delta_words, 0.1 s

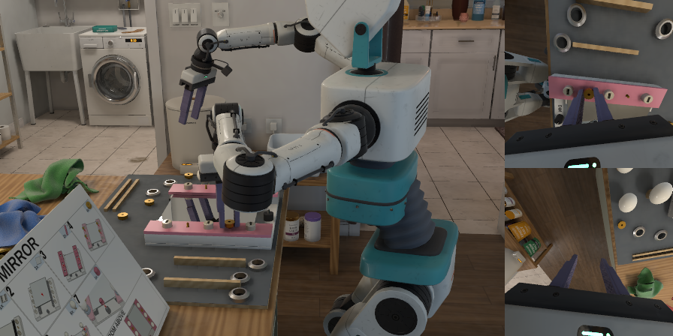R -212 478 1758, -28 95 16, -49 0 -87, 56. L -66 582 1210, -2 100 8, -99 0 -16, 23. Base. Camera 651, -1 35 94, 100 2 0

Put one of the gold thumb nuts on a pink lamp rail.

R right 0 L right 0 tipaway 0 open 15 B500500500
